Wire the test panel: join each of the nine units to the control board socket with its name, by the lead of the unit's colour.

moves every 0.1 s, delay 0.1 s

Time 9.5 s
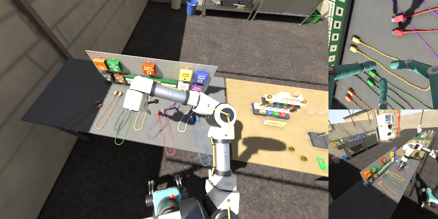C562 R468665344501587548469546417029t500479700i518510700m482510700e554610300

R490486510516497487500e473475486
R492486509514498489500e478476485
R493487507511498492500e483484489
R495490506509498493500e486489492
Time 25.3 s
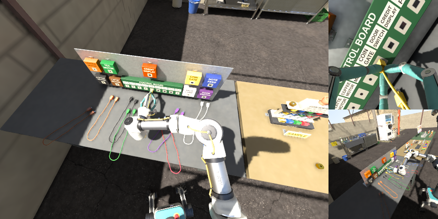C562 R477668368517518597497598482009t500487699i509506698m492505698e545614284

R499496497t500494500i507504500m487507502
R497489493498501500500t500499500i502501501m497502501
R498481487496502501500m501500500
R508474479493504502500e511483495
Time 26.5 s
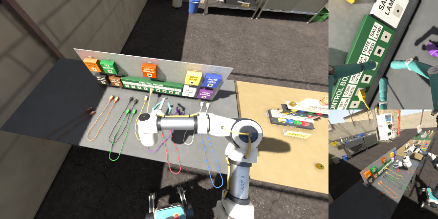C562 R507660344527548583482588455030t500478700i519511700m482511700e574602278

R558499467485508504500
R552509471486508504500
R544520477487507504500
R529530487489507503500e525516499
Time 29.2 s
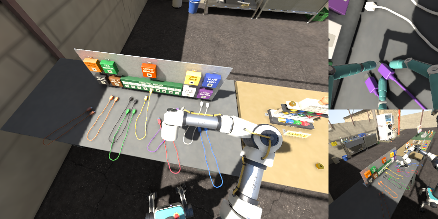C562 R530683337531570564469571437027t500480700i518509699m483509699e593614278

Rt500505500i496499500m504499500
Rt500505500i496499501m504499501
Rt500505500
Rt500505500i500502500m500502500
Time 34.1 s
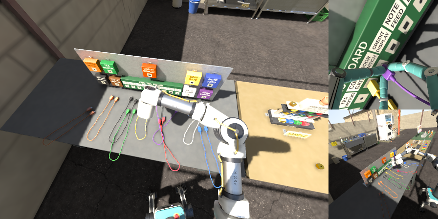C562 R488665370512562578489579439009t500498697i513509699m488509699e564611284

R503500508t500503499i472491489
R503500507
hold
Rm528489488
hold
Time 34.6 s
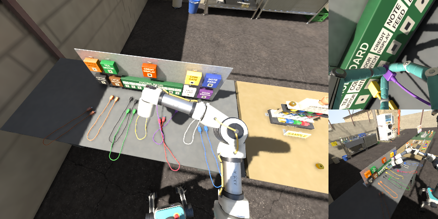C562 R489665371512562577489578439009t500499697i513511699m488511699e564612285

Ri472490488
R502500505t500501500i485495495m515494495
R501500502t500499500i500500501m500500501
R500500500i501500500m499500500
R499500499t500498500i501500500m499500500
R498499497t500497500i501501499m499501499
Rt500497501i502502500m499502500
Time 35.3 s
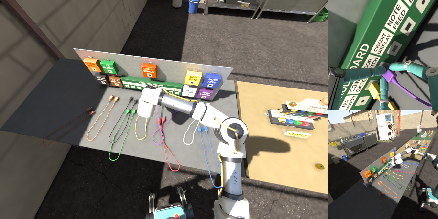C562 R489665371512562578489579439013t500498696i514511699m485511700e564611284

R498500494503500499500t500483502i507503500m493504500
R497503489508500498500t500480502m494502500
R496506484513500497500t500485502i504500500m496500500
R496509482516501497500t500495501i500498500m501498500
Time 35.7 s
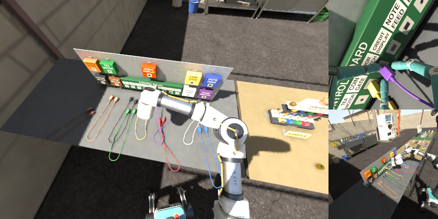C563 R488666369513558581490582443034t500480698i521514699m479514699e563611283

R496510481516501497500t500501501i498497500m502497500e489499500
R496509482515501497500m502498500
R497506486512500497500
Rm501500500
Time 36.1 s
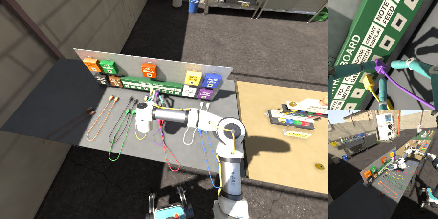C563 R487668364515542590492591459030t500479700i519511699m482510699e560610284

R499502497
Rm500501500
R499499498m499501500
hold
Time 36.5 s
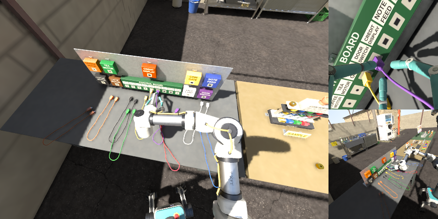C562 R487669363515538591493593463030t500479700i519511699m482510699e559610284

R500499499501500500500t500503500i498499500m502499500
R500500499506501499500t500506500i496498500m504498500
R500501499512501497500i496498500
R499503498516501496500t500506500i496498500m504498500
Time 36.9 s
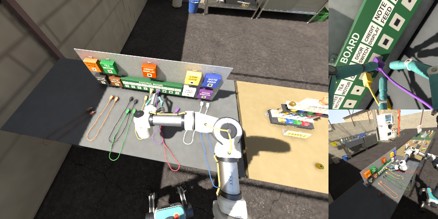C562 R487669364516533593494594468022t500484700i516509699m485509699e558611284

R499502498517500496500t500506500i496498500m504498500
R500501498512500498500t500506500i496498500m504498500
Rt500506499i496498500m504498500
R500499499t500501499i496498500m504498500
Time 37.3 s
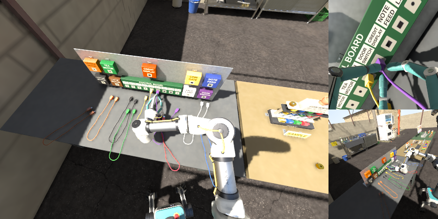C563 R487669363517518597497598482011t500490700i511507699m490506699e554612284

Ri496498500m504498500
R499499500t500499500i496498500m504498500
Ri496497500m504498500
R499498500i496497500m504497500
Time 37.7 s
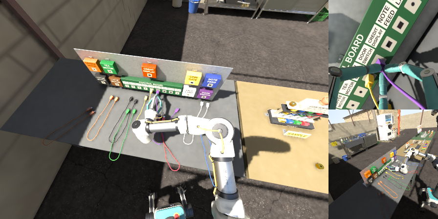C562 R487669364517518597497598483005t500489700i507504699m493504700e554613284

R499497501i500499500m500499500
R500496501t500505498i494497497m506496497
R500495502t500510497i489494495m512493495
R501496503t500513495i485491493m516491493
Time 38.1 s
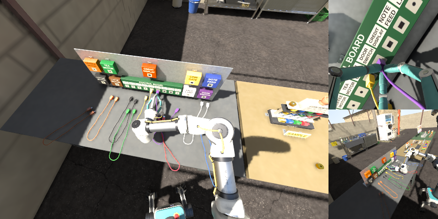C562 R487668364517518597497598482003t500490699i506504699m494504699e554612284

R501497505t500512496
R502498507
R503499509
R505499511
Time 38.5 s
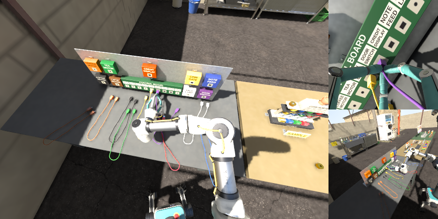C562 R487668365517518597497598482002t500492698i505504699m495504699e554613285

R505500513
R506500513
R505499513
hold
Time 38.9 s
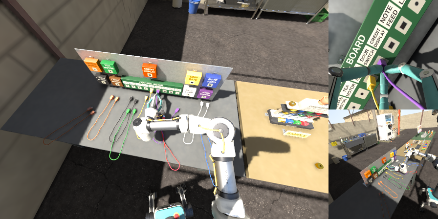C562 R488668367516518597497598482002t500492698i505505699m495505699e555613286

R505499513501501500500
hold
hold
R504499508t500509497m514490494
R502499503t500504499i492493497m507493497
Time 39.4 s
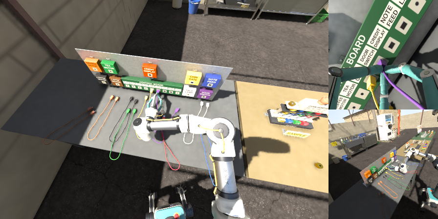C562 R488668367516518597497598482002t500493698i505505698m495505698e555614286

R501499501t500494501i504500500m496500500
R500498499t500487502i512505501m488505501e497500500
R500498499t500486502i514506501m486506501e495498499
R499496498t500490501i512506501m486506502e496498499
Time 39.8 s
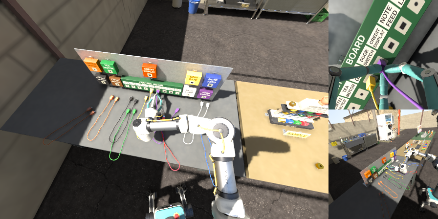C562 R488668366517517597497598483015t500483699i512507699m491507698e555612285

R498490494499500500500t500497500i504502500
R499482489498500500500t500501500m499501500
R510475484496501501500i499499500
R524473482494501501500m502499500
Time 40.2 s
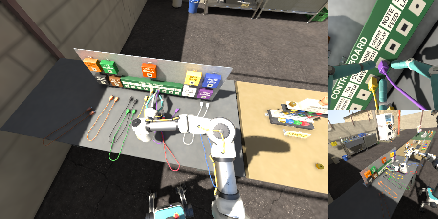C563 R488666364517518597497598482032t500478700i519511699m480511700e554611284

R543480484492501502500
R556488487491501502500e561488489
R564495490491501502500e566492486
R567498492491502501500
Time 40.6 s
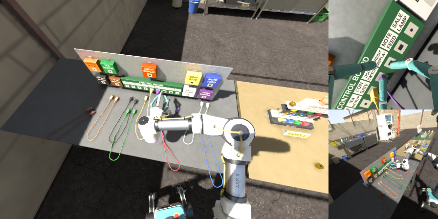C562 R502660359518528594494596473030t500479700i519510699m481511700e574604280

R567498492491502501500
R567498492491502502500e568503476
R567497492491502502500
R567498492491501502500
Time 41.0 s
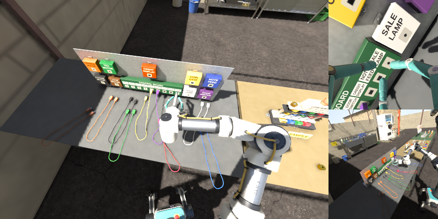C563 R525659356519537591492593463030t500479700i519510699m482511700e597603271

R567499493491501502500e565515466
R567500492491501502500e562517463
R567498492491502502500
R565499492491502502500e554531464
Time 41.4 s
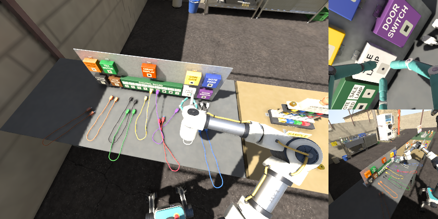C563 R547660354519547586490588454030t500479700i519510699m482511700e618608259

R557510494492502501500
R546522497492501501500
R529530500493501501500
R514532501494501501500
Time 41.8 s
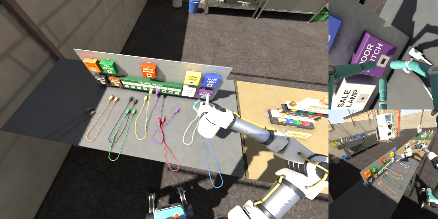C563 R565665352519556581487583446030t500479700i519510699m482511700e630618250

R504529501
R500523501497501500500
R499512500
hold
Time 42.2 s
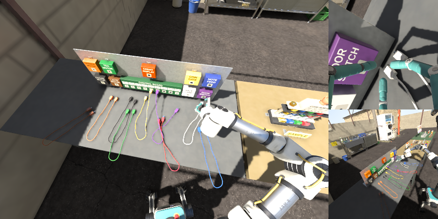C562 R568675353519560578486580442030t500479700i519510699m482511700e630621252

hold
R499499499
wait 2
R495503501502500500500
R492508504503500500500
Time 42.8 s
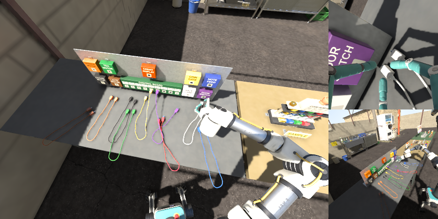C562 R568676353520560578486580442030t500479700i519510699m482511700e630621252

R492515504503500500500
R495518504e496504507
R500515505
R501509508
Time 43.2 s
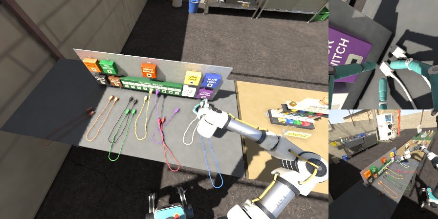C562 R566680354520558579486581444030t500479700i519510699m482511700e629622254

hold
hold
R500501501i500502501
Ri500503501m499503501
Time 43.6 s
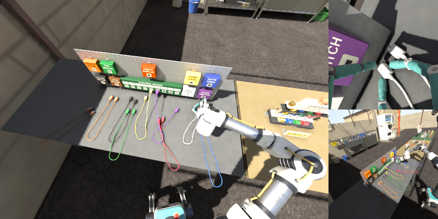C562 R566683358520558579486582444028t500479700i518508699m482509699e628623256

hold
Ri500504501
Rt500506499i495500500m504499500
Ri495499500
Rt500505500i495499500m505499500
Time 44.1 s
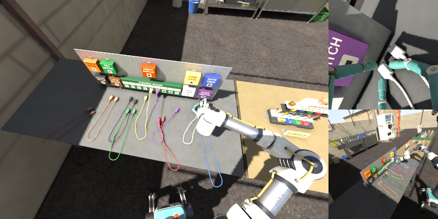C562 R566683358520558579486582444020t500484699i515507699m485507699e628623256

Rt500504500i496499500m504499500
Rt500504500i500502500m500502500
Rt500505500i500502500
Rt500504500
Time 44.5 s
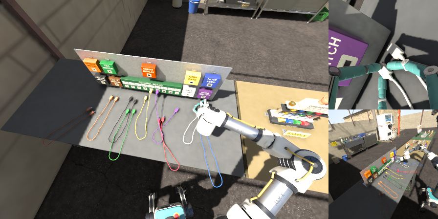C562 R566683358520558579486582444016t500489699i514506699m485506699e628623256

Rt500504500
Rt500505500
Rt500503499i496499499m504500499
Rt500509496i487494496m513494496
Rt500507497i489495497m511495497
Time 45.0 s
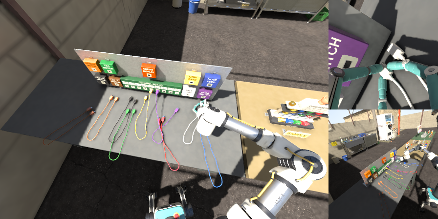C562 R566683358520558579486582444012t500492699i513506699m486507699e628623256

Rt500508497i488495496m511495496
Rt500509497i487495496m513495496
Rt500510496i486494495m514494495
Rt500511496i485493494m515493495
Rt500512496i483492494m517492494
Rt500513495i482492493m518492493
R499494497i481491493m519491493
R498486494t500514495i479490492m520490492
R497474487501499499500t500515494i478489491m522489491
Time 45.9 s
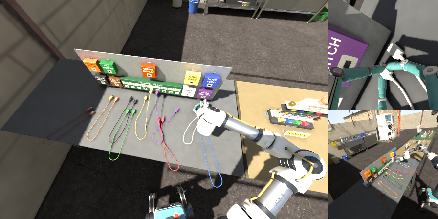C562 R566683357520558579486582444009t500495698i512505699m487506699e628623256

R495463477503498499500
R490456469504497499500e509490484
R482454464505497499500e504485488
R468460470505497499500
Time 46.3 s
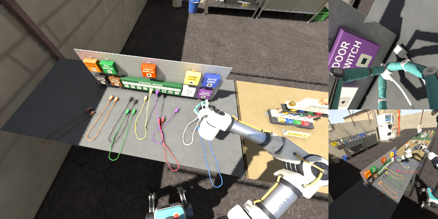C562 R563669349518555582488584447009t500496698i512505699m487506699e630619251

R452473483506497498500
R442486497505497499500
R439495507505497499500e453481538
R449500514504498499500
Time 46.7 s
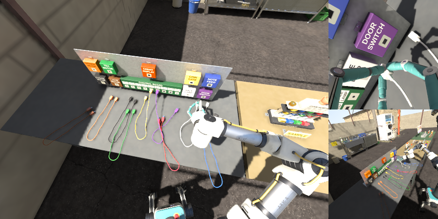C562 R547662345515549586491587451009t500496698i512505699m487506699e620612259

R464504520
R481506523
R493506523
R500504517
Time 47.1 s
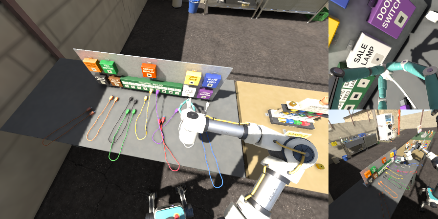C562 R538664352515547587492588453008t500496698i512505699m487506699e611610266

hold
R500500502
hold
R499498499
hold
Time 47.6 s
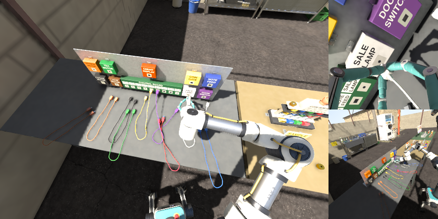C562 R538665355515547587492588453008t500496698i512505699m487506699e611611266

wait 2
R500499503499501502500
R502500507497501503500
R502500509
R502500507498501501500
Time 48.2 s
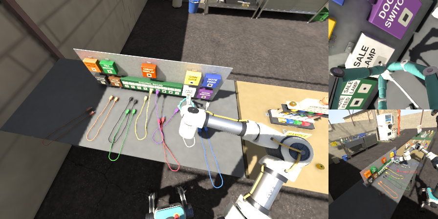C562 R539665357515550586489587451008t500496698i512505699m487506699e611612266

R501499505
R500499504
R500499504
R500499504e499500501
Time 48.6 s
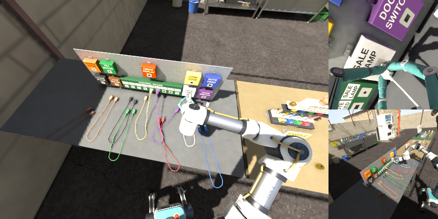C562 R539665359515550585489586451008t500496697i512506699m487506699e611612267

R501498504
R501498505
Ri477488490
hold
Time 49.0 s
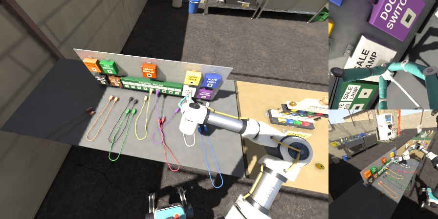C562 R539665360515551585489586451007t500498697i512506699m487507699e611611267

Rt500511496m523487490
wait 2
R501500504
R502500506
R502500508t500510496i476489490
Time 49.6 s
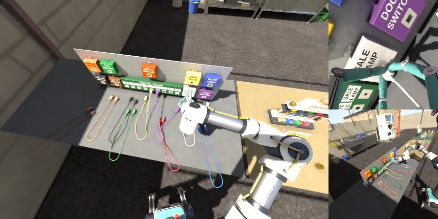C562 R539665361515551585489586451007t500498697i512506699m487507699e611612267

R502499508
R502499507
hold
hold
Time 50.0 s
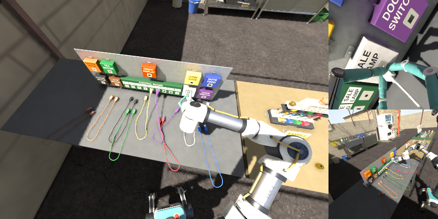C562 R540665362515551585489586450006t500500696i512506699m487507699e611612268

hold
R501500503t500503499i487494495m512494496
R500499501t500499500i500500501m500500501
R499499499i501501500m499501500
Rt500498500i501501500m499501500
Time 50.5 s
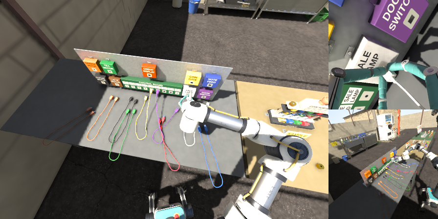C562 R540665362515551585489586451009t500499696i514507700m485507700e611612267

Rt500497500i501501499m499501499
R498498497t500496501i502501500m498501500
R498500493503500499500t500486502i507505500m493505500
R497503488505499498500t500485502i506504500m494504500
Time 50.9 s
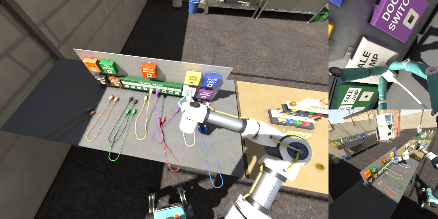C562 R539665361515550585489587451018t500493697i517509699m482509699e610612267

R496506484508499497500t500487502i503503500m497503500
R496507482509499497500i499500500m501500500
R496507483508499497500t500497501m503499500
R497506485507499498500e499503502
